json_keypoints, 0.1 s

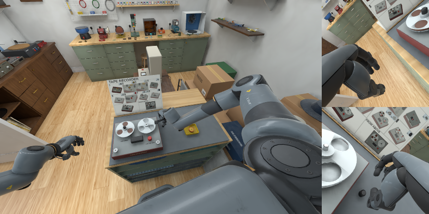R 546 -188 87, 0 0 -100, 100 -5 0, 15, tips 17 24 107, 26 68 109, 6 44 75, -13 40 67. L 485 332 151, 0 1 -100, -98 20 0, 35, tips 17 -21 124, 26 -73 125, 6 -72 124, -15 -72 121. Base. Head -19 49. Camera 124 -26 752, 62 -22 -75, -33 -94 0
{"right": {"points": [546.0, -188.1, 207.1, 528.4, -187.2, 87.1, 563.7, -188.9, 87.1], "thumb": [17.1, 24.1, 107.3], "index": [25.9, 67.9, 108.6], "middle": [5.6, 44.0, 74.7], "ring": [-13.1, 40.1, 66.6]}, "left": {"points": [485.2, 330.9, 270.9, 457.7, 337.1, 151.0, 512.0, 326.1, 150.8], "thumb": [16.9, -20.6, 123.5], "index": [25.9, -72.5, 124.8], "middle": [5.6, -72.4, 124.3], "ring": [-14.9, -72.5, 121.3]}, "base": [0.0, 0.0, 0.000], "head": [-0.340, 0.849]}

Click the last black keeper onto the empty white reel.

{"right": {"points": [544.4, -204.6, 173.9, 527.1, -203.6, 53.9, 562.1, -205.3, 54.0], "thumb": [17.4, 24.6, 107.0], "index": [26.1, 68.0, 108.5], "middle": [5.6, 44.0, 74.8], "ring": [-13.1, 39.9, 66.6]}, "left": {"points": [485.5, 331.2, 270.9, 457.9, 337.4, 151.1, 512.2, 326.4, 150.8], "thumb": [17.1, -20.9, 123.5], "index": [25.8, -72.8, 124.8], "middle": [5.6, -72.3, 124.5], "ring": [-14.8, -72.4, 121.2]}}
